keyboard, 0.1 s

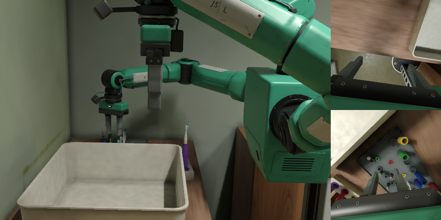R -192 440 1486, 1 100 0, -88 1 47, 38. L -14 132 674, 0 100 0, 1 0 100, 110. Base. Camera 606, 1 23 97, 100 -2 0

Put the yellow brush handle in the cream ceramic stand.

R> a23 f1 s5
